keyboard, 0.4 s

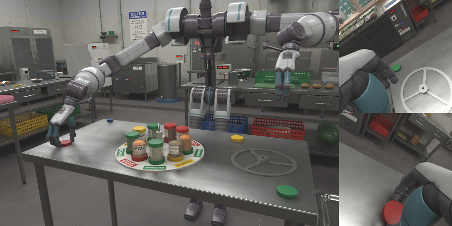R -507 425 1151, 0 100 0, -56 0 -83, 50, tips 21 20 153, 30 90 154, 6 91 154. L 430 198 1001, -1 100 -1, 37 1 93, 75, tips 21 -10 153, 30 -106 155, 6 -106 155. Base. Camera 445, -1 25 97, 100 3 0

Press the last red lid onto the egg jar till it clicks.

R> d2 r8 s1 x16 thumb 1 12 -4 index -1 -9 -3 middle -1 -7 -2
